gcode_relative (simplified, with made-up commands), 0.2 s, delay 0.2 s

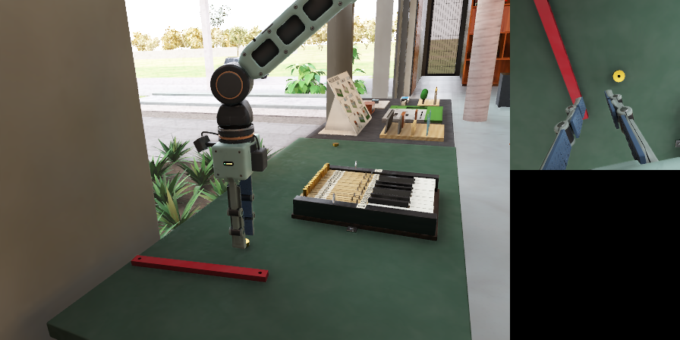R 638 157 60, 0 0 -100, 15 -99 0, 40. Base. Camera 319 727 405, 42 -85 -32, -90 -43 -5

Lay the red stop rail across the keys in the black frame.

G91 G1 X5.9 Y11.5 Z-2.7 A0.1 B0.1 C0.1 S40.0
